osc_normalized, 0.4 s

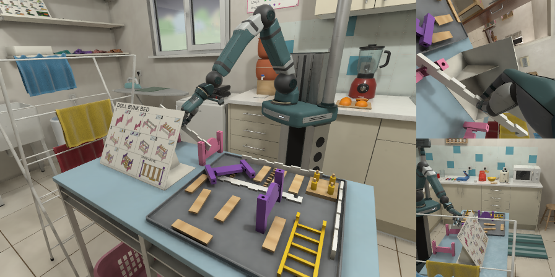R 632 33 173, 32 -33 -89, 84 53 10, 0, tips 15 36 124, 17 54 126, 6 44 66. Base. Camera 850 930 462, -32 -87 -37, -93 36 -4

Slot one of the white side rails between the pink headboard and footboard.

[0.008, -0.003, -0.182, 0.000, 0.000, 0.000, 1.00, 0.000, 0.000, 0.000, 0.000, 0.000, 0.000, 0.000, 0.000, 0.000, 0.000, 0.000, 0.000]
